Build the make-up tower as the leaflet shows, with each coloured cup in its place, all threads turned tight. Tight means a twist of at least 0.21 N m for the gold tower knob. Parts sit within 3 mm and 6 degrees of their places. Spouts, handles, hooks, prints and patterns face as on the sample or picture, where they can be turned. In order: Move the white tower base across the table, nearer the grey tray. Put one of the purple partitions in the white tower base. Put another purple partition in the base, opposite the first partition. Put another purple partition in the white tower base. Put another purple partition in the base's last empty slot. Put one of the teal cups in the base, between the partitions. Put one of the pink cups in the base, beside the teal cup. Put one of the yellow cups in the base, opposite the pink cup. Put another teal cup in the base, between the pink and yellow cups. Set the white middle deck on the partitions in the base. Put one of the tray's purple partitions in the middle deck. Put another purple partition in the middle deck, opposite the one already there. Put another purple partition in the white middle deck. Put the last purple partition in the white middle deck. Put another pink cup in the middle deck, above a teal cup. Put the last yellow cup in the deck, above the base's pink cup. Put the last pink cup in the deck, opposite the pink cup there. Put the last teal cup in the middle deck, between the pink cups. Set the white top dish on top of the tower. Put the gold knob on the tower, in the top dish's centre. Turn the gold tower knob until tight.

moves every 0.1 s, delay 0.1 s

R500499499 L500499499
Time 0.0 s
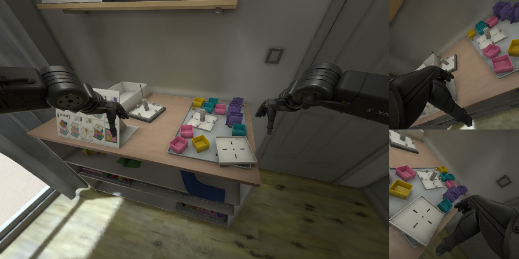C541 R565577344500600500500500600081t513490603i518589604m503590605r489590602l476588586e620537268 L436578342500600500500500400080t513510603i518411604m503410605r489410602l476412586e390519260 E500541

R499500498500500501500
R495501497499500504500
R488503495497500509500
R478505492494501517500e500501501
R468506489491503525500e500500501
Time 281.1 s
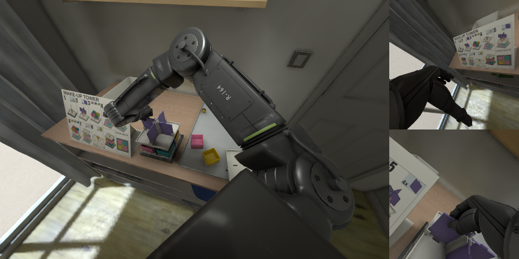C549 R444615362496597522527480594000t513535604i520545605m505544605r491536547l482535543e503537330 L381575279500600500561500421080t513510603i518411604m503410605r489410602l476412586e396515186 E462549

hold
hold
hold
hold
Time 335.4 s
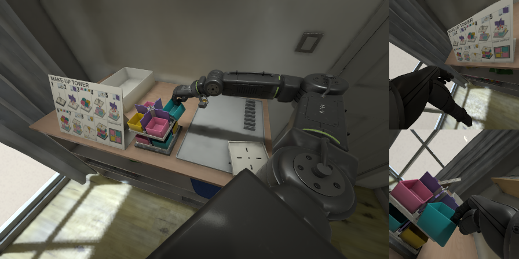C549 R483597366467592520411462525000t497550594i515525594m506540604r491536547l481536543e588558327 L381575279500600500561500421080t513510603i518411604m503410605r489410602l476412586e395515186 E462549

R500499499i500499500
hold
hold
hold
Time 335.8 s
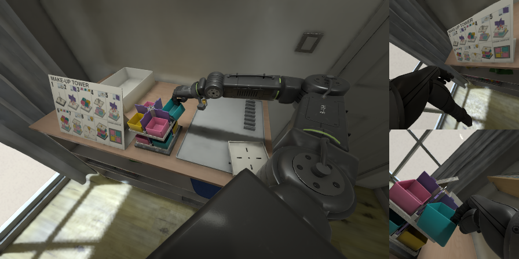C549 R483597366466592521412461528000t497551593i515525595m506540604r491536547l481536543e589558327 L381575279500600500561500421080t513510603i518411604m503410605r489410602l476412586e395515186 E462549

hold
hold
R506498500
R512496501
R518495502
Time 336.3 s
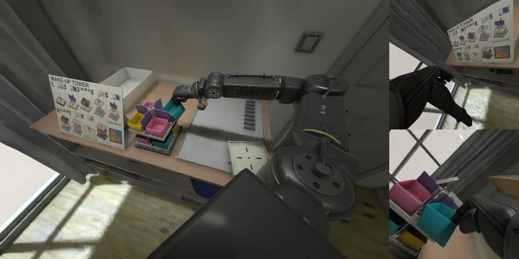C549 R484597366466592521412461528000t497552593i515525595m506540604r491536547l481536543e590558326 L381575279500600500561500421080t513510603i518411604m503410605r489410602l476412586e396515186 E462549

R520495504
R521497513497499502500
R522500525495498504500
R523503541492498507500
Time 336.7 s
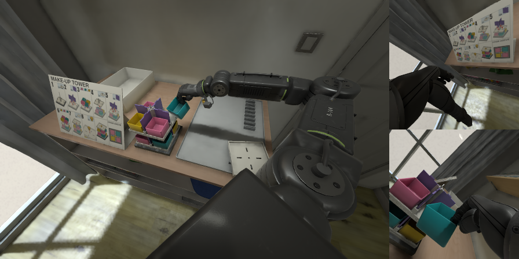C549 R490596369465592520412460528000t497552593i515525595m506540604r491536547l481536543e593558323 L381575279500600500561500421080t513510603i518411604m503410605r489410602l476412586e395515187 E462549

R524507554491498509500
R525515559491497511500e483505516
R527524556491496512500e477511517
R527533539493496511500e482517512
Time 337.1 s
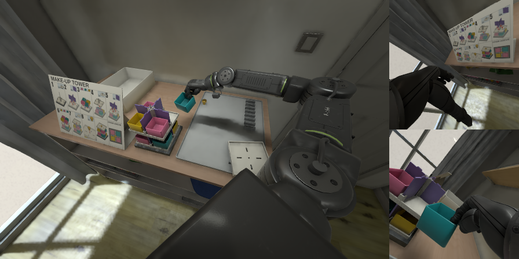C549 R497600385456590508415456530000t497553593i515525595m506540604r491536547l481536543e589560327 L381575279500600500561500421080t513510603i518411604m503410605r489410602l476412586e395515186 E462549

R527539520495496510500e489524506
R526545501496496509500e497532499
R527549486496496507500e506536489
R528550475496497506500e512538483
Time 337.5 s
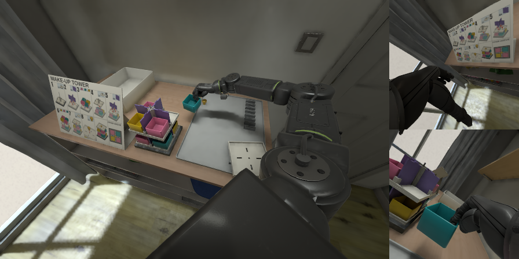C549 R505612392447584500419449528000t498556591i515525595m505538603r491536547l481536543e587569327 L381575279500600500561500421080t513510603i518411604m503410605r489410602l476412586e395515186 E462549

R530548466496497505500t516511494i500499500m498489492e518534476
R529542463496497504500e519529474
R526532464497497503500t517512493e518521476
R522523468t517512491i499499499e517513478
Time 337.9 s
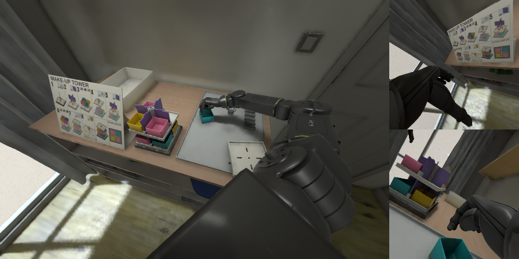C549 R514627382442581494421445528000t499559590i515524595m504533600r491536547l481536543e592578320 L381575279500600500561500421080t513510603i518411604m503410605r489410602l476412586e395515186 E462549

R517514474498498501500t518513491m498488491e513508483
R512508481e510505487
R507504488t516509495i501502502m499490493r500501499l500500499
Rt515503500i502506505m500493496r500501498
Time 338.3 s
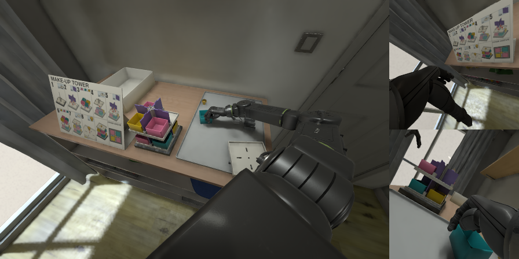C549 R519632374441580492421445527000t499559590i514523594m505534601r491536547l481536543e596580315 L381575279500600500561500421080t513510603i518411604m503410605r489410602l476412586e395515187 E462549

Rt513497504i502508506m501497498l500501498
Rt512490508i502510506m502501501r500501498
Rt513485510i503510505m504505502
Rt510483510i502510504m504509504
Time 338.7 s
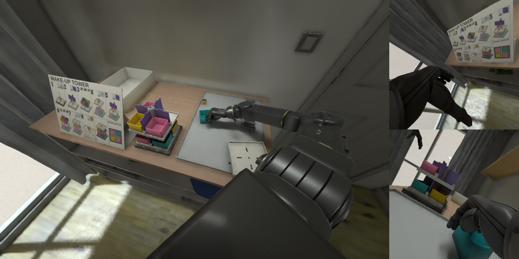C549 R520632373441580491421445527000t496554592i517533601m504534601r491537545l481536541e596580315 L381575279500600500561500421080t513510603i518411604m503410605r489410602l476412586e395515186 E462549

R500494499t508480510i503509503m504509503r500500501l500499501
R500487499t507475510i502511502m505514503r500499503l501498505e503496498
R500480499t505476506i501514501m504518502r500497508l501497505e505495496
R500477498t504477505i500513501m503517502r500498506l501497507e506494495
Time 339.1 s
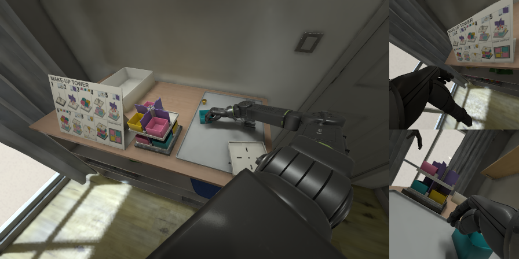C549 R520630373441580491421445527000t502539600i520545605m508546605r491536547l481535543e597579314 L381575279500600500561500421080t513510603i518411604m503410605r489410602l476412586e395515186 E462549

R499477499500499500500t505487502i501509501m500509501r500499504e504493498
R497479501500498499500t505495501i500504500r500500502e501494501
R490486507501495496500t505499501r500500502e491504509
R481495514502492493500l500500501
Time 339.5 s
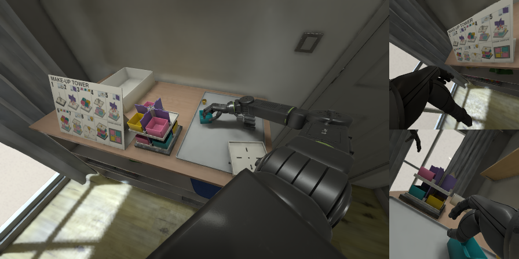C549 R519623374442581490420446526023t509521604i520555605m509558606r492534553l482532549e598577314 L381575279500600500561500421080t513510603i518411604m503410605r489410602l476412586e395515187 E462549

R471503521503488490500t502501500m499499499r500500502
R463508528504486488500
R461509530506486485500m498499499
R463507530507488482500t501501500e441508536
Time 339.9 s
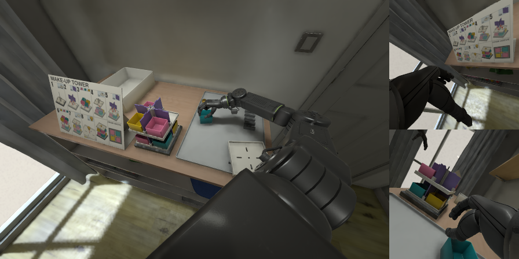C549 R511625381452587486412454514022t511522604i520555605m508557605r492534555l482532550e583586324 L381575279500600500561500421080t513510603i518411604m503410605r489410602l476412586e395515187 E462549

R471503526509490480500e451496531
R482500520509493479500
R493498513510494479500t501500500m499499500
R501498509510494479500
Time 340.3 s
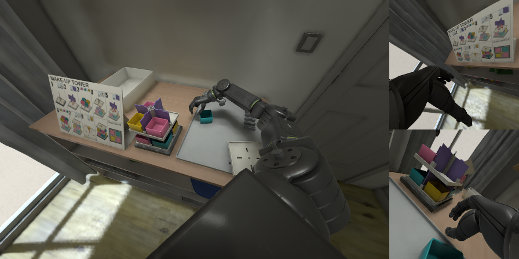C549 R503627389473596489404473500021t511523604i520555605m507557605r492534555l482532550e571585332 L381575279500600500561500421080t513510603i518411604m503410605r489410602l476412586e396515186 E462549

R507499505509493481500m499499500
R513499504508492484500
R517498502506492488500
R518497500504494492500
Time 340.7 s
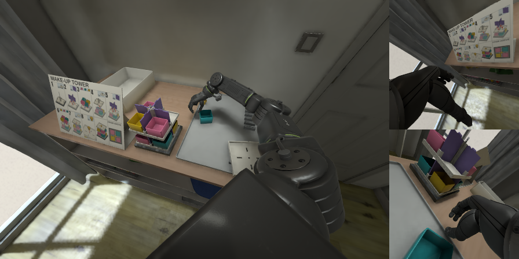C549 R506628391494600497401494491021t512523604i520555605m506556605r492534555l482532550e569581334 L381575279500600500561500421080t513510603i518411604m503410605r489410602l476412586e396515186 E462549

R515497499
R510498498501498498500
hold
hold
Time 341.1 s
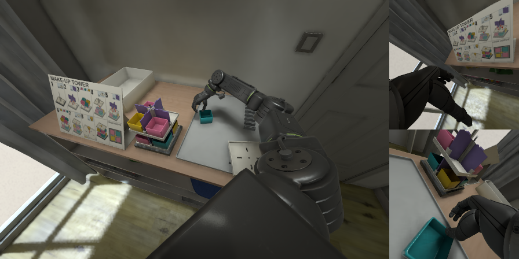C549 R510627392499600499401499486021t512523604i520555605m506556605r492534555l482532550e570580334 L381575279500600500561500421080t513510603i518411604m503410605r489410602l476412586e396515186 E462549

hold
R500504499
R500509498500501500500
R501515498
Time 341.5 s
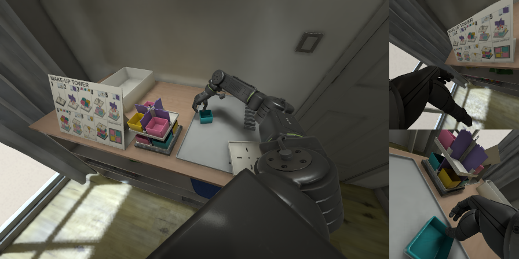C549 R510628391500600500401500486021t512523604i520555605m506556605r492534555l482532550e570581334 L381575279500600500561500421080t513510603i518411604m503410605r489410602l476412586e396515186 E462549

R501517498
R501516498501501499500
R501514498
R500509499501501500500
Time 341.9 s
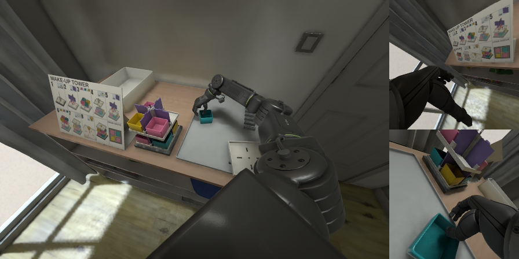C549 R511634391500600500401500487021t512523604i520555605m506556605r492534555l482532550e570583333 L381575279500600500561500421080t513510603i518411604m503410605r489410602l476412586e396515186 E462549

hold
hold
hold
hold
R500500498t500504500i500496500m500495500
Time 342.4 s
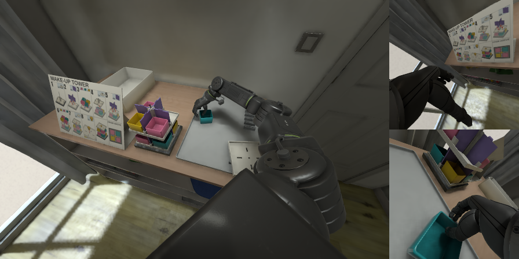C549 R511635391500600500401500488021t512523604i520555605m506556605r492534555l482532550e570583333 L381575279500600500561500421080t513510603i518411604m503410605r489410602l476412586e396515186 E462549

R500501498
Ri500496500m500495500
Rt500503500i500495500m500495500
Rt500503500m500495500
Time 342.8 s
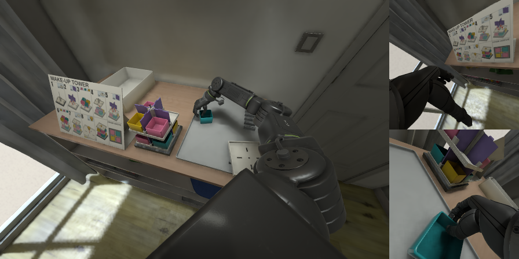C549 R511635391500600500401500488012t512526604i520551605m506550605r492534555l482532550e570583333 L381575279500600500561500421080t513510603i518411604m503410605r489410602l476412586e396515186 E462549

Rt500503500i500495500m500495500
Rt500503500i500495500m500495500
R501497499t500503500i500495500m500495500
R501489499t500503501i500495500
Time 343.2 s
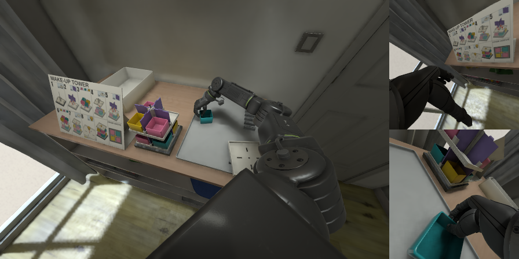C549 R511635391500600500401500488002t512530604i520545605m506544606r492534555l482532550e570583333 L381575279500600500561500421080t513510603i518411604m503410605r489410602l476412586e396515186 E462549

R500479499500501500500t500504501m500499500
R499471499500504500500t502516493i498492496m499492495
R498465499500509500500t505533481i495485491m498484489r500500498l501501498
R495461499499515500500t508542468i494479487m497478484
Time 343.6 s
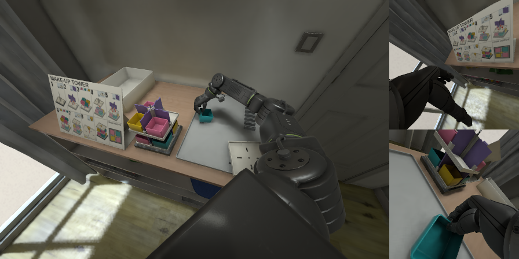C549 R510628391500600500400500492000t512532604i520542605m506542605r492534555l482533549e572581333 L381575279500600500561500421080t513510603i518411604m503410605r489410602l476412586e396515186 E462549

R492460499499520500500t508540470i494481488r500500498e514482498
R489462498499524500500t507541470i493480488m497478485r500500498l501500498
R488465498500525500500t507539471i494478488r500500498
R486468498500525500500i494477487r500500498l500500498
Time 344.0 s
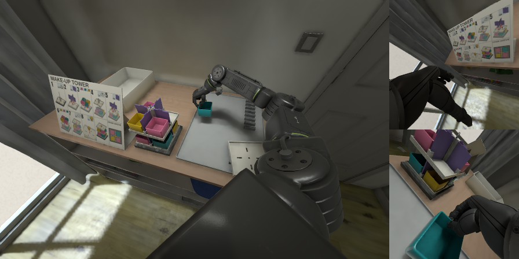C549 R507616391501600499401501516000t515534603i520544605m505542605r492534552l483533547e576575332 L381575279500600500561500421080t513510603i518411604m503410605r489410602l476412586e396515186 E462549

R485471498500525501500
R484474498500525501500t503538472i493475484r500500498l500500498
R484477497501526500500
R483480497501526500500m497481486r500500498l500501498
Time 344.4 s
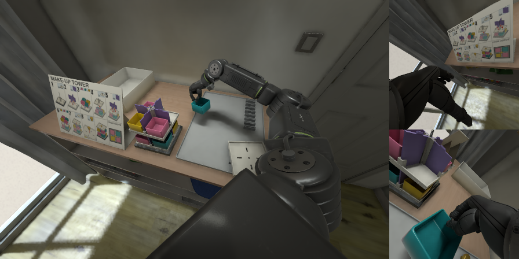C549 R502607391500600500410501543000t517534603i520544606m505540604r492534550l482533545e577572332 L381575279500600500561500421080t513510603i518411604m503410605r489410602l476412586e396515186 E462549

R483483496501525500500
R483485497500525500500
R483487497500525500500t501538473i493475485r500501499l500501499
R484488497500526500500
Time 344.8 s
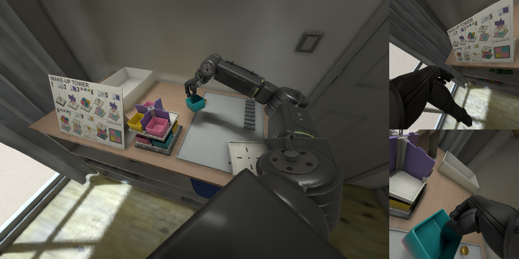C549 R497603390501600500425501566000t517534603i520544606m505540604r492534548l482534544e575572334 L381575279500600500561500421080t513510603i518411604m503410605r489410602l476412586e396515186 E462549

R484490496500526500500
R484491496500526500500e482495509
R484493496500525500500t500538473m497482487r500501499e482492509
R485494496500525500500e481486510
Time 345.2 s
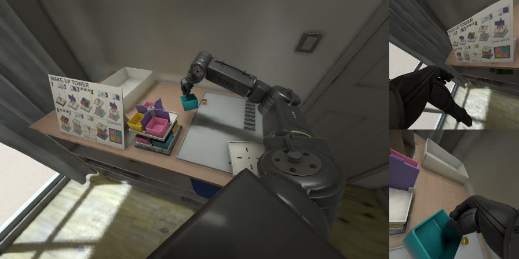C549 R492600390501600499447501585000t516534603i520544606m505540605r492535548l482535543e570571336 L381575279500600500561500421080t513510603i518411604m503410605r489410602l476412586e396515186 E462549

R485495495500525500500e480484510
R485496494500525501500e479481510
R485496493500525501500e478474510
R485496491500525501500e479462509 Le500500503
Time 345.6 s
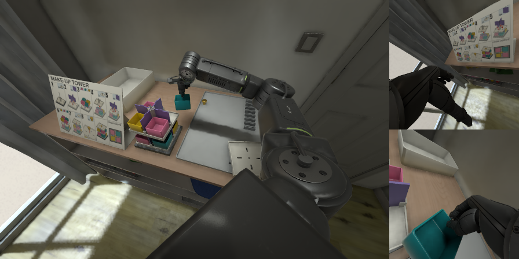C549 R486599388500600499472501596000t516534603i520544606m505540605r492536547l482535543e564565339 L381575279500600500561500421080t513510603i518411604m503410605r489410602l476412586e396515186 E462549

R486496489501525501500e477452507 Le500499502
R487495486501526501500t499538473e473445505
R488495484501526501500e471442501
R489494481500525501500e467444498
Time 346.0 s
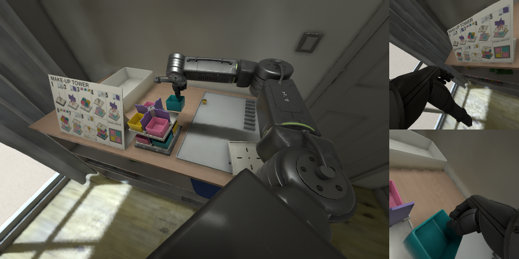C549 R481598384499600500500500600000t515534603i520544606m505540605r492536547l482535543e556549341 L381575279500600500561500421080t513510603i518411604m503410605r489410602l476412586e396515186 E462549

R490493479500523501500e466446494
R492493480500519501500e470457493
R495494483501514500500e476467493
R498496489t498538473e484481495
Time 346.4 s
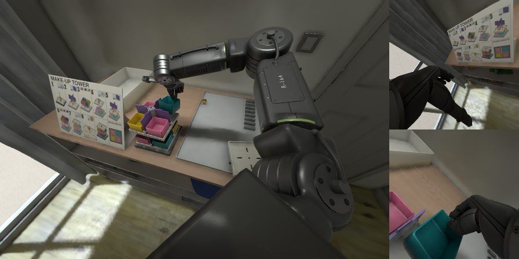C549 R478596378497600501522500597000t515534603i520544606m505541605r492536547l482535543e547534340 L381575279500600500561500421080t513510603i518411604m503410605r489410602l476412586e396515186 E462549

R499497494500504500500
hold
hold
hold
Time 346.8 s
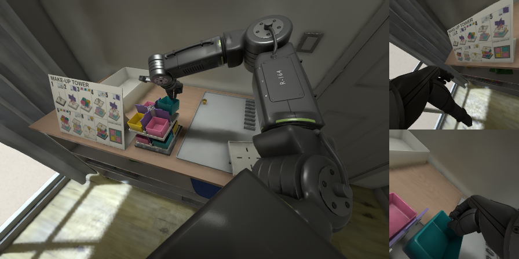C549 R477596377497600501526500597000t514534603i520543605m506542605r492536547l482535543e545532339 L381575279500600500561500421080t513510603i518411604m503410605r489410602l476412586e396515186 E462549

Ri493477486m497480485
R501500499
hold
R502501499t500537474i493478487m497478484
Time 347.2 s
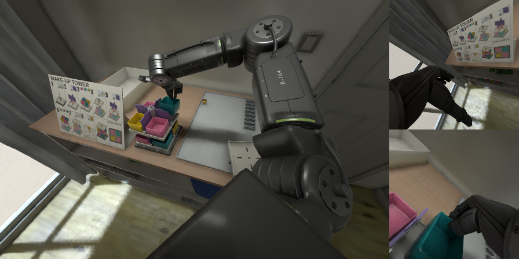C549 R477596377497600501526500597000t512534603i520543605m505543606r492536547l482535543e545532339 L381575279500600500561500421080t513510603i518411604m503410605r489410602l476412586e396515186 E462549

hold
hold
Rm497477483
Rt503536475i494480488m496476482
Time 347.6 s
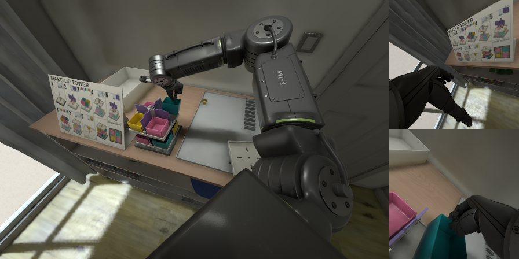C549 R478596377497600501526500597000t502538600i518536603m506545607r492536547l482535543e545532339 L381575279500600500561500421080t513510603i518411604m503410605r489410602l476412586e396515186 E462549

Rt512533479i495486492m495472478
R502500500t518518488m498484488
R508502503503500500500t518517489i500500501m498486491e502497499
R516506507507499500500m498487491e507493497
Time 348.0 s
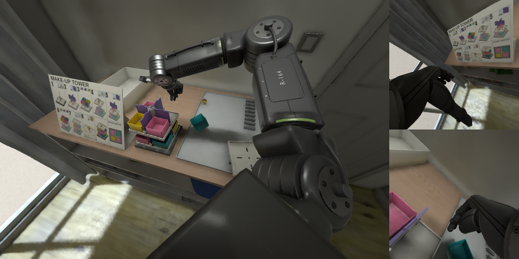C549 R478596377497600501526500597000t499553592i514523595m505536601r492536547l482535543e546532339 L381575279500600500561500421080t513510603i518411604m503410605r489410602l476412586e396515186 E462549

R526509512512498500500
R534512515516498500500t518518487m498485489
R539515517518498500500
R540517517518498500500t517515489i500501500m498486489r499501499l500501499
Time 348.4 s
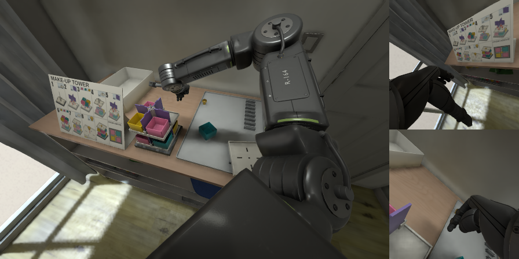C549 R488600382497599517524485596000t499554593i514523595m505537602r492536547l482535543e553532338 L381575279500600500561500421080t513510603i518411604m503410605r489410602l476412586e396515186 E462549

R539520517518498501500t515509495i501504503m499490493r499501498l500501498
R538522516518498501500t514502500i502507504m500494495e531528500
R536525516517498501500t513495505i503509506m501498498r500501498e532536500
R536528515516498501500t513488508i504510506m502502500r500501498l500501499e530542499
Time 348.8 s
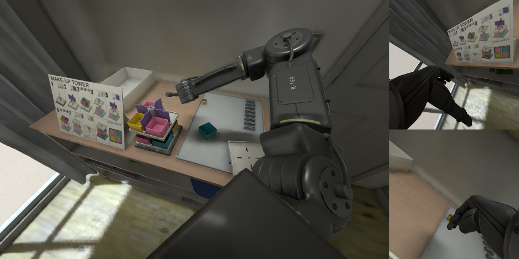C549 R500607388496593535522466592000t498551594i516529599m504537601r491537545l481536541e563540338 L381575279500600500561500421080t513510603i518411604m503410605r489410602l476412586e396515186 E462549

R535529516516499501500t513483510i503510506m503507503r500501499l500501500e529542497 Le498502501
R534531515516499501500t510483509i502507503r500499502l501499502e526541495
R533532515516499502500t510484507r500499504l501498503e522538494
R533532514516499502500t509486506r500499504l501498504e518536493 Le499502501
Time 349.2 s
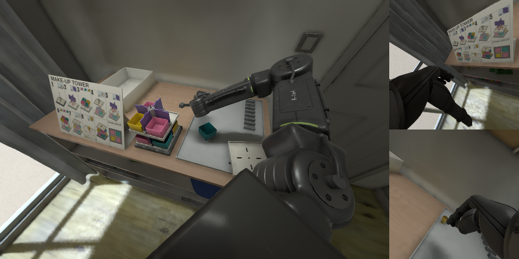C549 R510617394495586551521451585000t501547597i518537604m506540604r491536547l482536542e572554337 L381575279500600500561500421080t513510603i518411604m503410605r489410602l476412586e395515186 E462549

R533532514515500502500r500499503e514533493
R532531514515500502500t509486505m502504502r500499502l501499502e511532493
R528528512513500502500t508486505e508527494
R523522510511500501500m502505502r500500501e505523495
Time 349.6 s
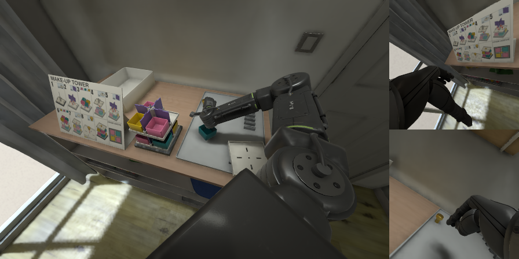C549 R520627400493577564522439576000t502542597i518536603m507543605r492535550l482534545e576564334 L381575279500600500561500421080t513510603i518411604m503410605r489410602l476412586e395515186 E462549

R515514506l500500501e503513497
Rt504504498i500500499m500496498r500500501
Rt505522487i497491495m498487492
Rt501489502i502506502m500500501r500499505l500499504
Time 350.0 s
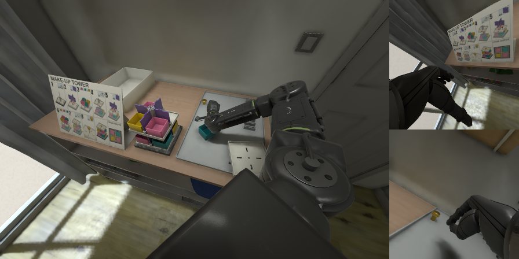C549 R524630402492573568522435572000t508536599i518534603m506543605r492535551l482534546e577567333 L381575279500600500561500421080t513510603i518411604m503410605r489410602l476412586e395515186 E462549

Rt501489503
Rt501488504
Rt501495502m502501500
Rt502499501m500499499
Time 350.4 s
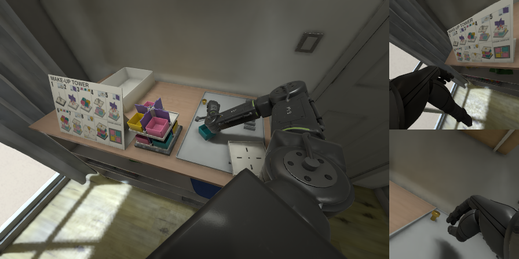C549 R524630402492573568522435572005t509526603i520542605m507545606r492534555l482533550e577567333 L381575279500600500561500421080t513510603i518411604m503410605r489410602l476412586e395515186 E462549

R499498499m499499499
Rt502501501m499499500
Rm499499500
Rt502510497i498494498m499493497r500500499
Rt504527487i495485493m498485491r500500498l501500498
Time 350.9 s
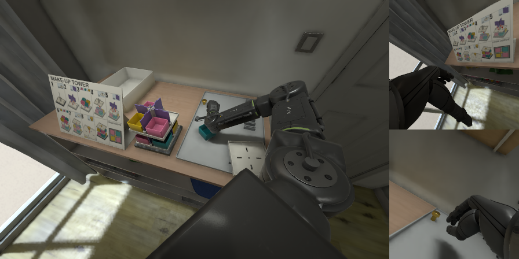C549 R524630402493573568522435572003t511527604i520542605m506543606r492534555l482533550e577567334 L381575279500600500561500421080t513510603i518411604m503410605r489410602l476412586e395515186 E462549

Rt507539475i493479488m497479485
Rt506532479i494483489m497484488r500500498
R501495499t505526483i496487492m499488491
R501486499t502511494i500500499m500500498r500500501
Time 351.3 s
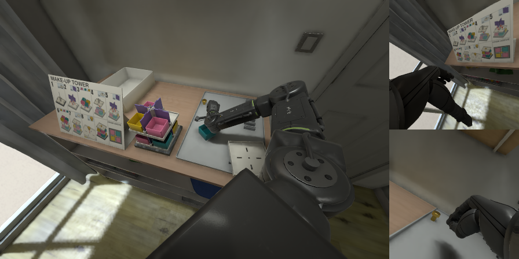C549 R524630402493573568522435572000t512537600i519536603m505537603r492534553l482533548e577567334 L381575279500600500561500421080t513510603i518411604m503410605r489410602l476412586e395515186 E462549

R500477499t500491501i502514502m500514502l500500501e513497493
R500470499t499484503i503518502m500519503r500500502e515495492
R501472496499497500500i502516502m500516503l500500502e518493490
R502481491496492499500t499489503i500510501r500500501
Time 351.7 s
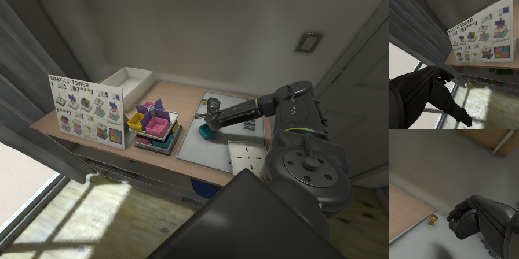C549 R524623401493573568522435572010t512528602i521550605m505552605r492534555l482533549e582565331 L381575279500600500561500421080t513510603i518411604m503410605r489410602l476412586e395515186 E462549

R503492484493486497500
R504500478491482496500t501499501m501500500
R505505473489480495500m500499500
R505507471488480494500i500499500
